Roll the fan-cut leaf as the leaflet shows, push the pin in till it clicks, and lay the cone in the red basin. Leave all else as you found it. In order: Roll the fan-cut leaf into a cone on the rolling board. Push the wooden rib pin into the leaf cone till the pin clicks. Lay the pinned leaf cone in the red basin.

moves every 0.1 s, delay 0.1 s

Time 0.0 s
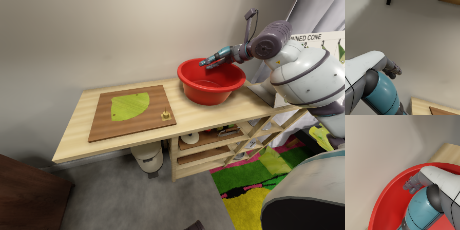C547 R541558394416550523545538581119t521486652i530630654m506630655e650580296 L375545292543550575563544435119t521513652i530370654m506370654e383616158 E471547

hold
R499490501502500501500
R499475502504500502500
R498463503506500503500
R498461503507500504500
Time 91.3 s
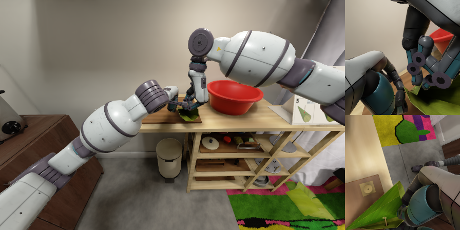C535 R515566368452581533545556430000t521551652i525565654m509556578e617530310 L503573380518590541486543411000t523451633i528433636m509444580e394595300 E500536

Lt501506500m500501509
Lm500500507
hold
hold
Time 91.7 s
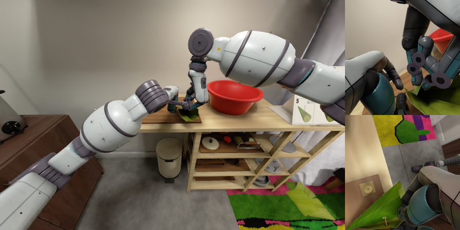C535 R515566368452581533545556430000t521551652i525565654m509556578e617530310 L503573380517590541486543411000t524457633i527427635m509446590e394595300 E500536

Lm500500501
hold
L500501500500500499500
L498501500498501493500
L497502500495501486500
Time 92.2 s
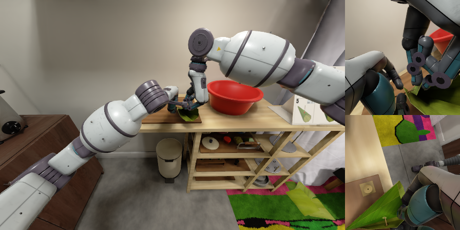C535 R515566368452581533545556430000t521551652i525565654m509556578e617530310 L503573380519589541486543411001t524458633i527426635m509446592e394595300 E500536

L495502501494502482500e490516483
L496503501493502481500e491517482
L496502501494502481500e492517482
L498503501494502481500e495518482
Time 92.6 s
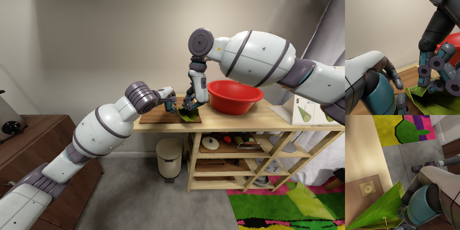C535 R515566368452581533545556430000t521551652i525565654m509556578e617530310 L503574380541585532494537407001t524458633i527426635m509446592e391601294 E500536

L498503501494502481500
L498503501493502481500
L498503501493502481500
L499502501494502481500
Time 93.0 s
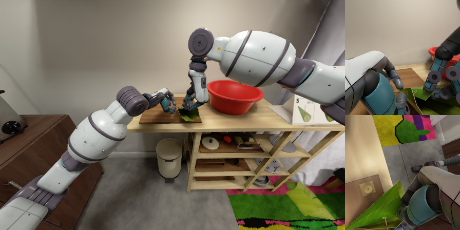C535 R515566368452581533545556430000t521551652i525565654m509556578e617530310 L503574380563574523500530404001t524458633i527426635m509446592e390608287 E500536

L499502501494501481500
L499503501494501481500
L499504500494502481500
L499503500494502481500e502516483
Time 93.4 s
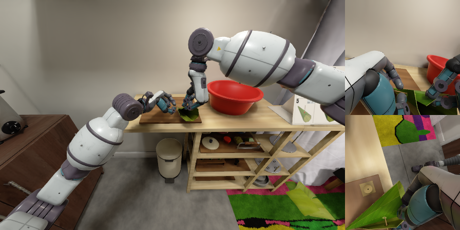C535 R515566368452581533545556430000t521551652i525565654m509556578e617530310 L503574380581557515504520402001t524458633i527426635m509446592e391615280 E500536

L499502501494502481500
L500502501494502481500
L500503500493502481500
L501503500494502483500
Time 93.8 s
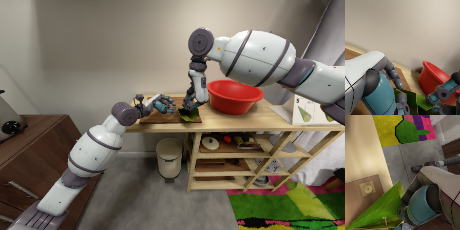C535 R515566368452581533545556430000t521551652i525565654m509556578e617530310 L503574379593535508505511401001t524458633i527426635m509446592e392622273 E500536

L500502500496501489500
hold
hold
hold
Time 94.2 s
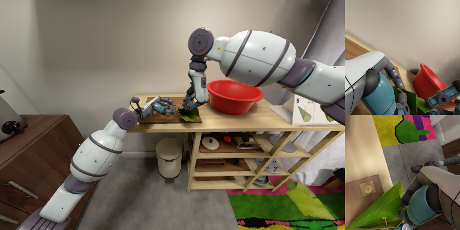C535 R515566368452581533545556430000t521551652i525565654m509556578e617530310 L504574379597523505504505400001t524458633i527426635m509446592e394626269 E500536

Lt500496500i500503500
Lt500495500i501505500
Lt500495500
Lt500496500i501505500
Lt500497500i500505500
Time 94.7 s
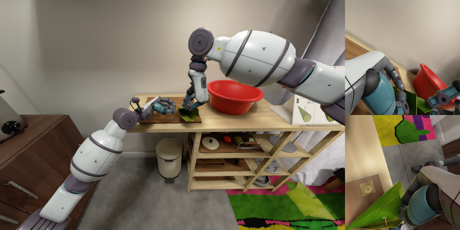C535 R515566368452581533545556430000t521551652i525565654m509556578e617530310 L504574379597523505504505400000t524453633i528431635m509446592e395626269 E500536

Lt500496500
Lt500499499i500501499
Lt501497497i501503497m500500497
Lt501494496i501506496m500501496
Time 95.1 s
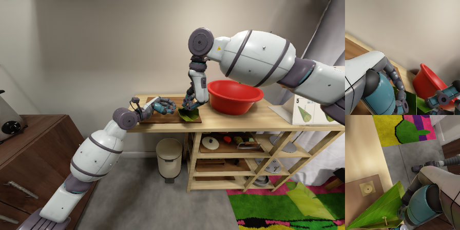C535 R515566368452581533545556430000t521551652i525565654m509556578e617530310 L504574379597523505504505400000t524452634i527433636m509446592e395626269 E500536

Li501506496
Lt501494497i501506497m500500496
Lt501494497i501506497m500500496
Lm500500496
